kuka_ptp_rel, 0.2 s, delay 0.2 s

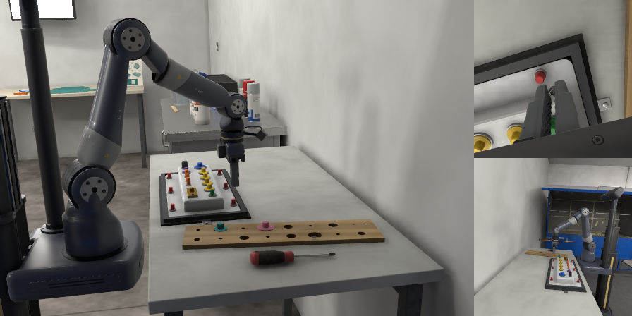R joints -19 25 94 0 60 20, 448 134 97, 2 0 -100, -1 -100 0, 8. Torso joints 461. Base. Camera 237 -1196 531, 16 95 -26, 99 -17 -3

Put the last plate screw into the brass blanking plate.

PTP_REL {A1 -6.39, A2 -3.33, A3 3.50, A4 -0.08, A5 -0.13, A6 6.43}
GRIP(0.3)
